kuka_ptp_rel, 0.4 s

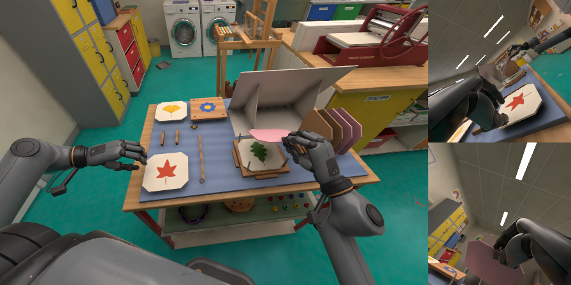R joints -16 27 -17 125 -48 17 80, 480 -84 177, 66 67 -34, 33 15 93, 0, tips 17 41 123, 24 55 125, 6 54 125, -13 53 121. L joints -42 39 42 131 122 -69 -64, 340 350 77, 35 -44 -83, -52 65 -56, 21, tips 17 -28 124, 25 -65 124, 6 -65 125, -14 -66 121. Torso joints 565. Base. Head 17 48. Camera 125 24 518, 64 20 -74, 30 -95 0

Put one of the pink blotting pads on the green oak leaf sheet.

R: PTP_REL {A1 -0.79, A2 1.01, A3 -3.13, A4 1.52, A5 -1.44, A6 -4.13, A7 1.32}
L: GRIP(21.0)
